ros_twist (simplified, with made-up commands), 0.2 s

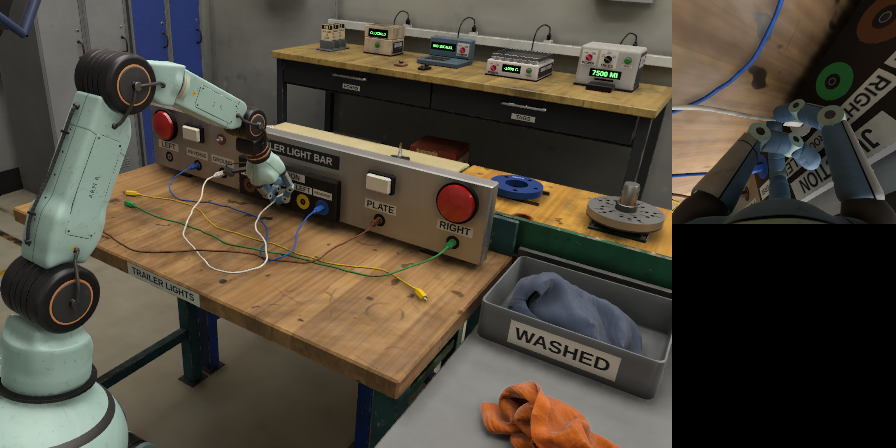R 583 5 909, 47 1 -88, 88 1 47, 18, tips 0 28 99, 8 -9 135, -8 -8 136. Base. Camera -487 -884 1485, 76 50 -42, 57 -82 4

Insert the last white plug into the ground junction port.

twist: {linear: {x: -0.050, y: 0.003, z: -0.001}, angular: {x: 0.00, y: 0.00, z: 0.00}}
gripper: {position: 0.000}
thumb: {thumb_x: 0.000, thumb_y: 0.000, thumb_z: 0.005}
index: {index_x: 0.000, index_y: 0.000, index_z: 0.000}
middle: {middle_x: 0.000, middle_y: 0.000, middle_z: 0.000}
cmd_vel: {linear: {x: 0.000, y: 0.000}, angular: {z: 0.00}}
